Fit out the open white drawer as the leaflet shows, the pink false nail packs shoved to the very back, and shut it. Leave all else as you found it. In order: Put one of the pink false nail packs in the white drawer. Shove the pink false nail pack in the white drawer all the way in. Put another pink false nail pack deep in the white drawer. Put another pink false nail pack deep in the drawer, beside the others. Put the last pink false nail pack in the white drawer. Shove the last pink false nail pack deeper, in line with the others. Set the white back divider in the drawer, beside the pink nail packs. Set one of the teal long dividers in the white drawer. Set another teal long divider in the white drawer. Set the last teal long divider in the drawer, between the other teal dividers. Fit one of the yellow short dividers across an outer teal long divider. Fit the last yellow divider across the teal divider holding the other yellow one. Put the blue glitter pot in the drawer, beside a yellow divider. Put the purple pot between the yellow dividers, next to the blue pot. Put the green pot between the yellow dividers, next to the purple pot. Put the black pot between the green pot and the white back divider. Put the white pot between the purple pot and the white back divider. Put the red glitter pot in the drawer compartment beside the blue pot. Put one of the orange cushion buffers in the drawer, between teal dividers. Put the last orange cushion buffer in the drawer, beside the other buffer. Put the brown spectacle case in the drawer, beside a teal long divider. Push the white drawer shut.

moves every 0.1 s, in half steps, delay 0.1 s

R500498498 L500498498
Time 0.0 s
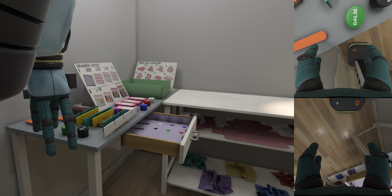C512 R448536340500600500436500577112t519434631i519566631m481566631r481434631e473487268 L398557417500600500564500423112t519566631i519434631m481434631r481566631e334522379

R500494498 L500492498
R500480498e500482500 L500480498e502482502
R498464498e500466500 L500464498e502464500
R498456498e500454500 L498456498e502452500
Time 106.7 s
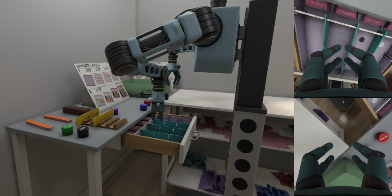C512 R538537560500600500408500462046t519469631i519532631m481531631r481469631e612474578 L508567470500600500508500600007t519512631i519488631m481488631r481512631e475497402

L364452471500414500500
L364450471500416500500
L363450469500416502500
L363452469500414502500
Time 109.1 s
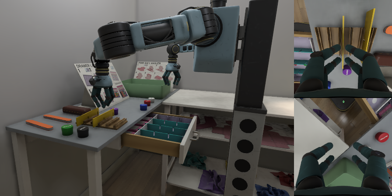C512 R538537560500600500408500462046t519469631i519532631m481531631r481469631e612473578 L446551457500600500405500532009t519513631i519487631m481488631r481512631e475486386

L502548498e500512510
L502540498
L502530498t500496500i500505500m500505500r500496500
L502520498
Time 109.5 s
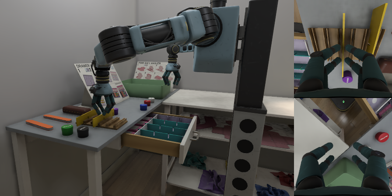C512 R538537560500600500408500462046t519469631i519532631m481531631r481469631e612474578 L446559457500600500405500532009t519512631i519487631m481488631r481512631e475488388

Lt500496500i500505500m500505500r500495500
Lt500496500i500505500m500505500r500495500
Lt500496498i500507497m500507497r500494497
Lt500486492i500522487m500523486r500478487
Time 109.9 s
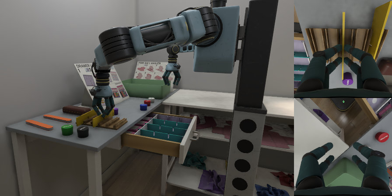C512 R538537560500600500408500462046t519469631i519532631m481531631r481469631e612474578 L446561457500600500405500532001t519509631i519492632m481492632r481509631e475489388

Lt500477485i500535474m500535473r500466474
Lt500475483i500537470m500538469r500463470
L502496500t500476484m500537470r500464471
L502482500t500476485
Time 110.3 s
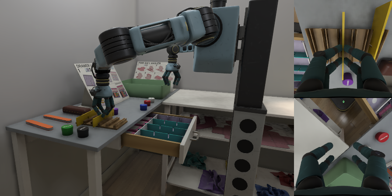C512 R538537560500600500408500462046t519469631i519532631m481531631r481469631e612474578 L446561457500600500405500532000t519507629i519494630m481494630r481507630e475489388

L502466500
L506448501500494500500
L517438507500482500500
L544452519500450500500
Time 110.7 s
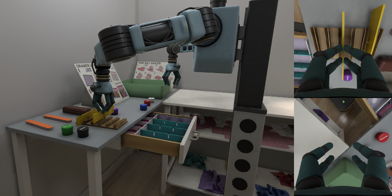C512 R538537560500600500408500462046t519469631i519532631m481531631r481469631e612474578 L447555458500600500405500530000t519507629i519494630m481494630r481507630e475488387

L570476533500418500500
L592496544500394500500
L603506550500382500500e497520531
L607512552500376500500
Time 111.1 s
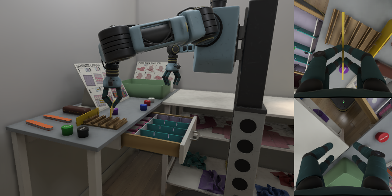C512 R538537560500600500408500462046t519469631i519532631m481531631r481469631e612474578 L458551463499600500401499484000t519507629i519494630m481494630r481507630e474488388

L607512552502372500500
L607512552502372500500
L607512552502372500500
L607512552502372500500
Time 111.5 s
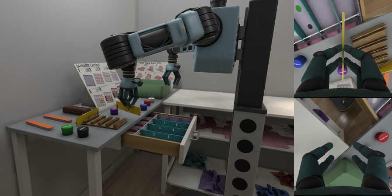C512 R538537560500600500408500462046t519469631i519532631m481531631r481469631e612474578 L476553472499600499437499422000t519507629i519494630m481494630r481507630e474493395

L607512552502372500500
L607510552502372500500e519548568
L607510552502372500500
L609510551502372500500
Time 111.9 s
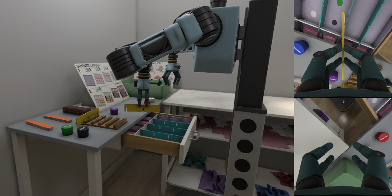C512 R538537560500600500408500462046t519469631i519532631m481531631r481469631e612474578 L494555482499600499507499400000t519507629i519494630m481494630r481507630e477501406

L607512552502372500500
L607514550502374500500
L601518547502380500500
L581536536502404500500
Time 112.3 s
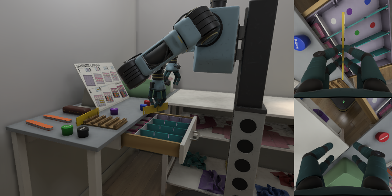C512 R538537560500600500408500462046t519469631i519532631m481531631r481469631e612474578 L512558491499600499572500431000t519507629i519494630m481494630r481507630e484511419

L556556523502434500500t500477486
L530562511502464500500
L513556504
L504536499
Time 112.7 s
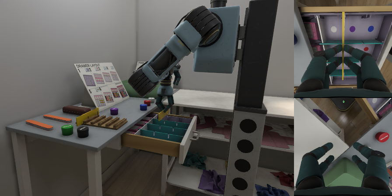C512 R538537560500600500408500462046t519469631i519532631m481531631r481469631e612474578 L522567495500600499593500462000t519507629i519494630m481494630r481507630e493519425

hold
hold
hold
hold
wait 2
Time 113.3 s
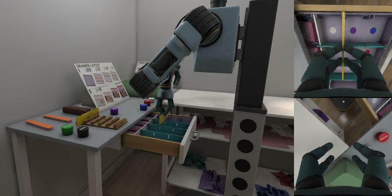C512 R538537560500600500408500462046t519469631i519532631m481531631r481469631e612474578 L522570495500600499593500463000t519507629i519494630m481494630r481507630e494520424

L499498496
hold
hold
L500498498
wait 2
L502500498
L502506498502500500500
L504510497
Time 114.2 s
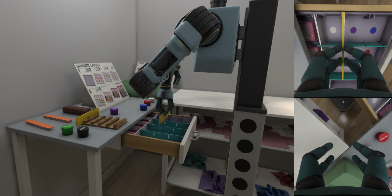C512 R538537560500600500408500462046t519469631i519532631m481531631r481469631e612474578 L522570495500600499593500463000t519507629i519494630m481494630r481507630e494520424

L502512498
L502512498e498498500
L500512500
L500514500
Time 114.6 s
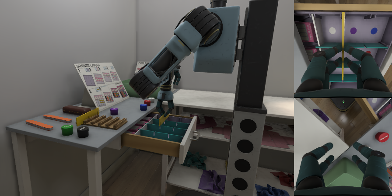C512 R538537560500600500408500462046t519469631i519532631m481531631r481469631e612474578 L522572495500600500593500463000t519507629i519494630m481494630r481507630e494521424

L502514500
L502514498
L502514500
L502514498
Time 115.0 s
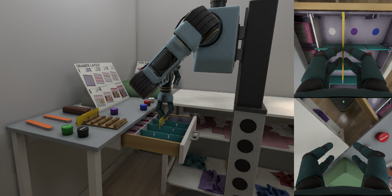C512 R538537560500600500408500462046t519469631i519532631m481531631r481469631e612474578 L522574495500600500593500463000t519507629i519494630m481494630r481507630e494521424

L502514498
L500514498
L500514498t500478487i500537470m500537469r500464471
L502514498
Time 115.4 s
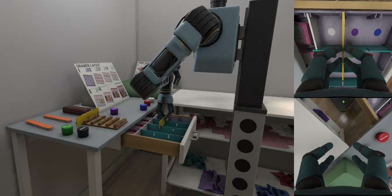C512 R538537560500600500408500462046t519469631i519532631m481531631r481469631e612474578 L522577495500600500593500463000t519507629i519494630m481494630r481507630e495521424

L502514498
L502514498
L500514498
L500514498
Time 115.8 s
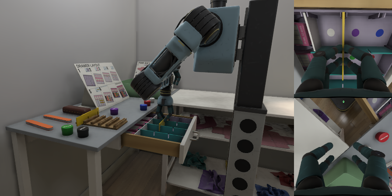C512 R538537560500600500408500462046t519469631i519532631m481531631r481469631e612474578 L522579495500600500593500463000t519507629i519494630m481494630r481507630e495522424

L502514498
L502514498
L502514498
L500514498
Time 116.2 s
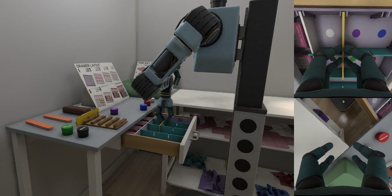C512 R538537560500600500408500462046t519469631i519532631m481531631r481469631e612474578 L522582495500600500593500463000t519507629i519494630m481494630r481507630e496523423

L500516498
L500498498
Lt500476485i500536471m500536471r500464472
hold
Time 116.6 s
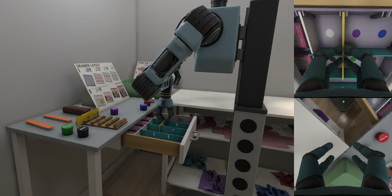C512 R538537560500600500408500462046t519469631i519532631m481531631r481469631e612474578 L522582495500600500593500463000t519507629i519494630m481494630r481507630e496523423

hold
hold
hold
Lt500483490i500528481m500528481r500473482
Lt500495498i500509496m500509496r500491496
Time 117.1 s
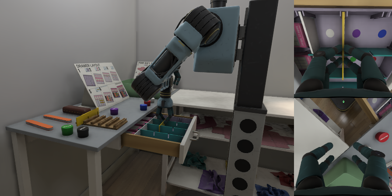C512 R538537560500600500408500462046t519469631i519532631m481531631r481469631e612474578 L522581496500600500593500463000t519508630i519493631m481493631r481508630e496523423

Lt500501500i500499500m500499500r500501500
Lt500503500i500497500m500497500r500503500
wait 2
L502498498
L502484498
L499466496t500499500
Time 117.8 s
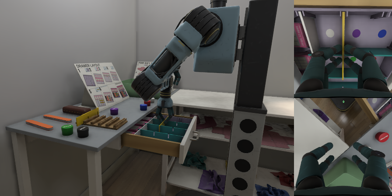C512 R538537560500600500408500462046t519469631i519532631m481531631r481469631e612474578 L522581496500600500593500463004t519510630i519490630m481490630r481510630e496523423

L489446492
L470436487500498500500i500498500m500498500
L433438472t500501501r500501500
L400446459500496500500t500502501r500502500
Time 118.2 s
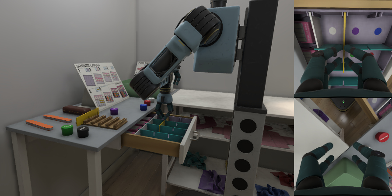C512 R538537560500600500408500462046t519469631i519532631m481531631r481469631e612474578 L520574495500600501593500463003t519510629i519490630m481490630r481510630e494521422

L377452451t500503502i500498501m500498501r500502501
L368454448500496502500t500502501e451456435
L366454446500496502500e455452436
L366454446498494502500
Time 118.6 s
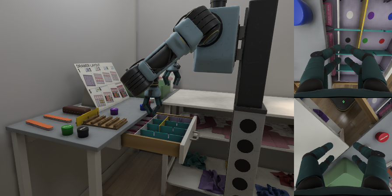C512 R538537560500600500408500462046t519469631i519532631m481531631r481469631e612474578 L501565488500600501594500465008t519512631i519488631m481488631r481512631e486515412

L368454446
L368454446498496500500
L366454446500496500500
L366454446500494500500
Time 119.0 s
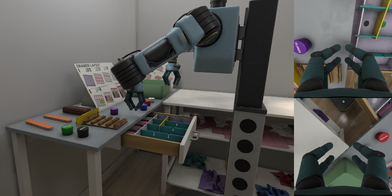C512 R538537560500600500408500462046t519469631i519532631m481531631r481469631e612474578 L479558479500600500595500468009t519512631i519487631m481487631r481513631e480508402

L368454446
L368454448500496502500
L368454448500496502500
L368454448500496502500
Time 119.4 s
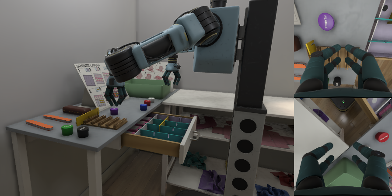C512 R538537560500600500408500462046t519469631i519532631m481531631r481469631e612474578 L456550471500600500595500470009t519512631i519487631m481487631r481513631e477501397

L370456448500496502500
L381464450500496502500
L415492465
L452518479498498502500
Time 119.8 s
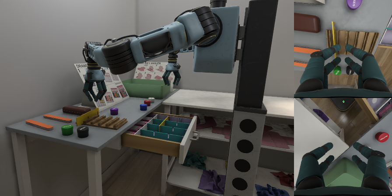C512 R538537560500600500408500462046t519469631i519532631m481531631r481469631e612474578 L434543462500600501596500472009t519512631i519487631m481487631r481513631e475495397

L483524493
hold
hold
hold
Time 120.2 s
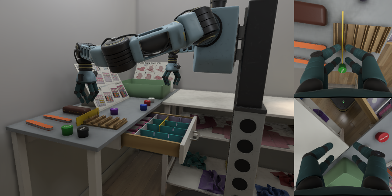C512 R538537560500600500408500462046t519469631i519532631m481531631r481469631e612474578 L427545460500600500596500473009t519512631i519487631m481487631r481513631e474495399

hold
hold
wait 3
L502512500
L502526500
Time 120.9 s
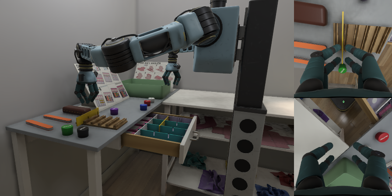C512 R538537560500600500408500462046t519469631i519532631m481531631r481469631e612474578 L427546460499600500596501473009t519512631i519487631m481487631r481513631e474495399

L500544500e503508506
L500554500
L500556500
L500550500
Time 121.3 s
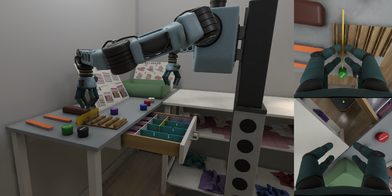C512 R538537560500600500408500462046t519469631i519532631m481531631r481469631e612474578 L427553460500600500596500473009t519512631i519487631m481487631r481513631e475496400

L502542498
L502532498t500495500i500506500m500506500r500495500
L502520498
Lt500495500i500506500m500506500r500495500
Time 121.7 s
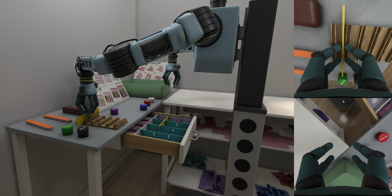C512 R538537560500600500408500462046t519469631i519532631m481531631r481469631e612474578 L427560460500600500596500473008t519512631i519488631m481488631r481512631e476499401

Lt500499500r500495500
Lt500494497i500509495m500510495r500492496
Lt500483491i500525485m500525485r500476486
Lt500475484i500536472m500537472r500465473
Lt500473482i500538469m500539469r500462470
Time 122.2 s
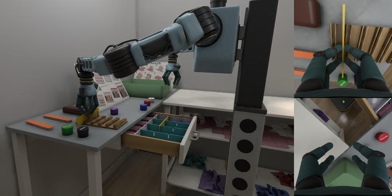C512 R538537560500600500408500462046t519469631i519532631m481531631r481469631e612474578 L427561460499600500596501473000t519508631i519493631m481493631r481507631e476499401

L502496498t500474483i500538470
L502482498
L502466498502502500500r500464471
L508446501502506500500
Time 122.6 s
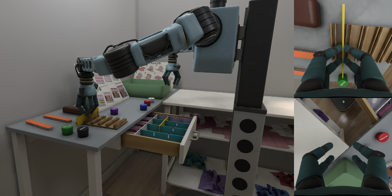C512 R538537560500600500408500462046t519469631i519532631m481531631r481469631e612474578 L427560460499600500596501473000t519507630i519493631m481493631r481507630e476499401

L521438503500516500500
L554452512500544500500
L593474522500576500500
L622496529500600498500
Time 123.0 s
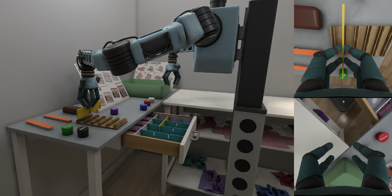C512 R538537560500600500408500462046t519469631i519532631m481531631r481469631e612474578 L430551461499600501593501464000t519507630i519493631m481493631r481507630e475497398

L637506533498612498500e507506479
L641510534498618498500
L643512536500620498500
L645512536500620498500
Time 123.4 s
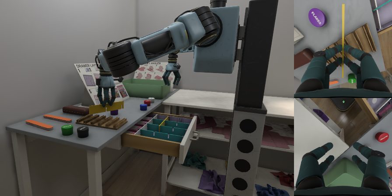C512 R538537560500600500408500462046t519469631i519532631m481531631r481469631e612474578 L451551467499600500556501417000t519507630i519493631m481493631r481507630e477498394

L645512536500620498500
L645512536500620498500
L645512536500622498500
L645512536500622498500e498510551
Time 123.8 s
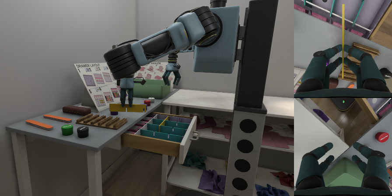C512 R538537560500600500408500462046t519469631i519532631m481531631r481469631e612474578 L475553473499600500490500401000t519507630i519493631m481493631r481507630e477500396

L645510536500620498500e500508563
L643510534500620498500e501508573
L643510534500620500500
L643510534500620500500
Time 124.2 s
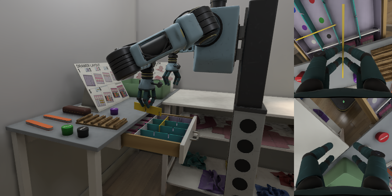C512 R538537560500600500408500462046t519469631i519532631m481531631r481469631e612473578 L499555479499600500428500431000t519507630i519493631m481493631r481507630e477502406

L643510534500618500500
L639512535500616498500
L633516532500610498500
L605536524500588498500
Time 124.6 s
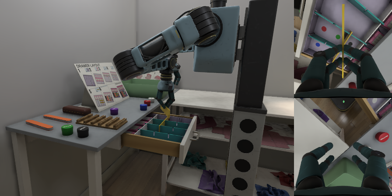C512 R538537560500600500408500462046t519469631i519532631m481531631r481469631e612474578 L523557485499600500400499494000t519507630i519493631m481493631r481507630e480504422

L573554515502560500500
L537562506502532500500
L516554501
L504536499
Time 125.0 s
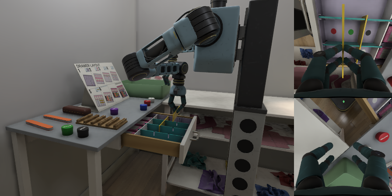C512 R538537560500600500408500462046t519469631i519532631m481531631r481469631e612474578 L537564489499600500406499534000t519507630i519493631m481493631r481507630e485506433

hold
hold
hold
hold
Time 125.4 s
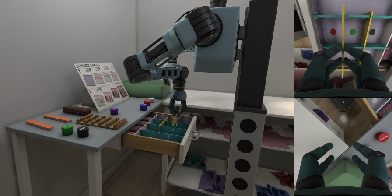C512 R538537560500600500408500462046t519469631i519532631m481531631r481469631e612474578 L538570489500600501407499537000t519507630i519493631m481493631r481507630e486507433

Lt500475484r500463470
hold
hold
hold
L499498496
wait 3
L502500498
L502504498498500498500
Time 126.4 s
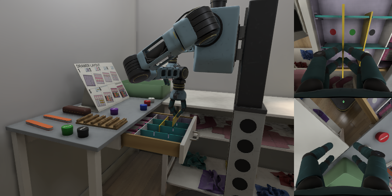C512 R538537560500600500408500462046t519469631i519532631m481531631r481469631e612474578 L538569489500600501407499537000t519507630i519493631m481493631r481507630e486507433

L502508498498502498500
L501512496
L501512496
L500514498
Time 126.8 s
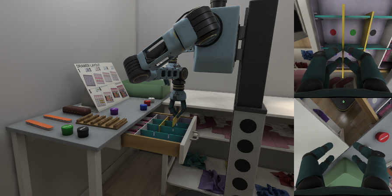C512 R538537560500600500408500462046t519469631i519532631m481531631r481469631e612474578 L538571489500600500407500537000t519507630i519493631m481493631r481507630e486508433

L500514498
L502514500
L502514500
L502514500
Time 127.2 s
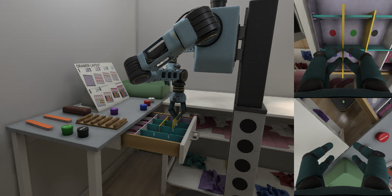C512 R538537560500600500408500462046t519469631i519532631m481531631r481469631e612474578 L538573489500600500407500537000t519507630i519493631m481493631r481507630e487508433

L500514498
L500514498
L500514498
L502514498
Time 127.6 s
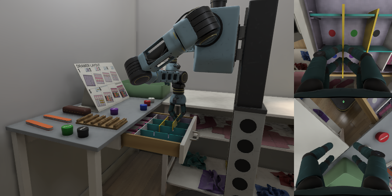C512 R538537560500600500408500462046t519469631i519532631m481531631r481469631e612474578 L538575489500600500407501537000t519507630i519493631m481493631r481507630e487509433

L502514498
L502514498
L500514498
L500514498
